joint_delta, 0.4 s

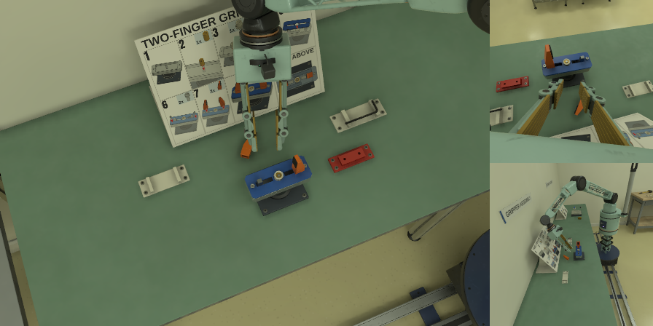R joints -7 63 61 30 77 51, 917 274 98, -35 45 -82, 83 56 -5, 44. Torso joints 164. Base. Camera 680 740 1244, 20 -31 -93, -85 -52 -1

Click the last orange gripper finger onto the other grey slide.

R490476555492348609500 B500500500
